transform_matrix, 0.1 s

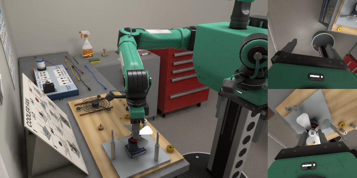R 610 91 116, 0 0 -100, -36 -93 0, 42. L 436 356 264, 0 0 -100, 0 -100 0, 110. Base. Camera 903 650 605, -41 -80 -44, -89 45 1
right matrix: 0.933 -0.360 0.001 0.610 -0.360 -0.933 0.000 0.091 0.001 -0.001 -1.000 0.116; gripper: 0.042
left matrix: 1.000 -0.001 -0.003 0.436 -0.001 -1.000 -0.003 0.356 -0.003 0.003 -1.000 0.264; gripper: 0.110
base: 0.000 0.000 0.000

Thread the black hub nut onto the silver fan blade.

right matrix: 0.933 -0.360 0.003 0.609 -0.360 -0.933 0.002 0.089 0.002 -0.003 -1.000 0.133
